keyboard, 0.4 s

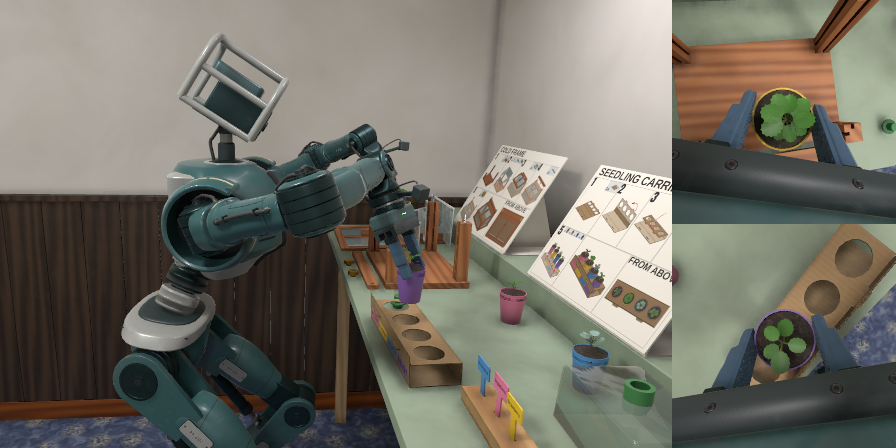R 157 310 979, 38 90 -23, -52 0 -86, 55. L 188 263 1413, 54 83 -12, -22 0 -98, 55. Base. Camera 459, 1 22 97, 100 -2 0

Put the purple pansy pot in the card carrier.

R> x8 L> x8 B 9 -63 0.2
